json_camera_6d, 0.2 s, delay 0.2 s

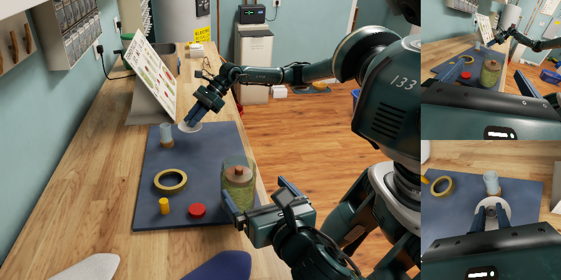R -67 -62 1036, -64 76 2, -51 -45 73, 23. L 87 97 607, -31 -42 85, 95 -19 25, 110. Base. Camera 578, -2 -85 -53
{"right": {"position": [-0.067, -0.062, 1.036], "rotation": [-0.571, -0.462, -0.679, -0.510, -0.449, 0.734], "gripper": 0.023}, "left": {"position": [0.087, 0.097, 0.607], "rotation": [-0.059, -0.889, -0.455, 0.950, -0.190, 0.249], "gripper": 0.110}, "base": [0.000, 0.000, 0.000]}

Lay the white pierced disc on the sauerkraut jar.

{"right": {"position": [-0.024, -0.053, 0.942], "rotation": [-0.530, -0.434, -0.728, -0.602, -0.412, 0.684], "gripper": 0.020}, "left": {"position": [0.086, 0.097, 0.607], "rotation": [-0.059, -0.889, -0.455, 0.950, -0.190, 0.249], "gripper": 0.110}, "base": [0.000, 0.000, 0.000]}
